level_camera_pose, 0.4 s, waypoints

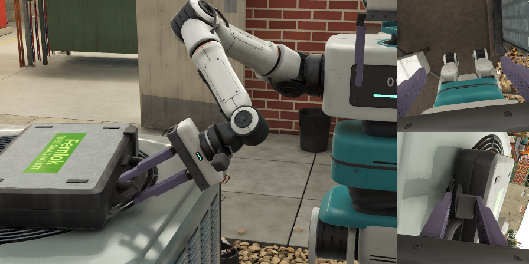R -133 493 1194, -87 49 6, -49 -87 3, 38. L 380 300 1249, 0 100 0, -96 0 26, 128. Camera 1562, 0 30 95, 100 1 0
R467623549413549506451413503038 L595575562500600500404500526128

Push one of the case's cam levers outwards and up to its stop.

R473626548416553506447415503038 L595575563
